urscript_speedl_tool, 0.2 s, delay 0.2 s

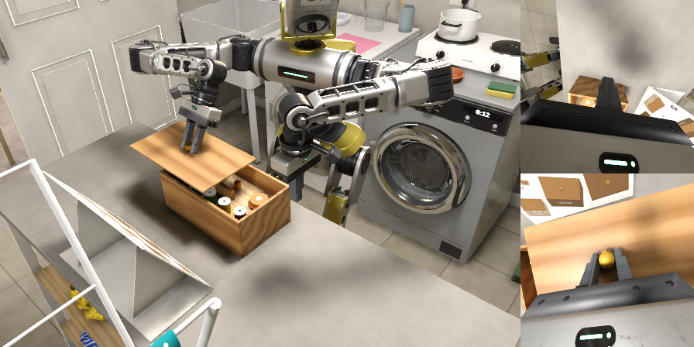R -220 666 1031, -35 86 -36, -73 0 69, 27. L 49 650 793, 0 100 0, -69 0 -72, 0. Base. Camera 852, -3 59 80, 100 5 0

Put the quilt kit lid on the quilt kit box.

speedl(in_tool([-0.026, -0.155, -0.003, 0.01, -0.03, 0.03]), a=5) # right
rq_move(254) # right
speedl(in_tool([0.000, 0.000, 0.000, 0.00, 0.00, 0.00]), a=5) # left
rq_move(255) # left
set_base([0.000, 0.000, 0.00])
